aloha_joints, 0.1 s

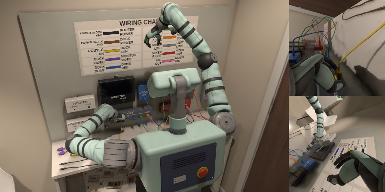R joints 141 42 -63 48 143 -121 2, 527 -81 619, 45 -30 -84, 28 94 -19, 31, tips 13 17 105, 17 61 105, 4 61 105. L joints 63 46 -48 87 91 -58 -49, 624 106 96, 59 0 -81, 9 99 7, 6, tips 17 -25 91, 16 -50 92, 6 -38 53. Torso joints 206. Base. Camera -511 346 921, 82 -30 -48, -34 -94 1
[1.100, 0.799, -0.832, 1.522, 1.595, -1.012, -0.858, 0.08, 0.017, -0.025, 0.091, 0.016, -0.050, 0.092, 0.006, -0.038, 0.053, 2.456, 0.740, -1.098, 0.842, 2.489, -2.118, 0.034, 0.38, 0.013, 0.017, 0.105, 0.017, 0.061, 0.105, 0.004, 0.061, 0.105, 0.206, 0.000, 0.000, 0.000]

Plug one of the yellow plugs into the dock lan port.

[1.103, 0.824, -0.831, 1.570, 1.593, -1.025, -0.817, 0.12, 0.017, -0.022, 0.091, 0.015, -0.053, 0.092, 0.006, -0.038, 0.053, 2.458, 0.742, -1.098, 0.846, 2.491, -2.118, 0.037, 0.38, 0.013, 0.017, 0.104, 0.018, 0.061, 0.106, 0.004, 0.061, 0.105, 0.206, 0.000, 0.000, 0.000]
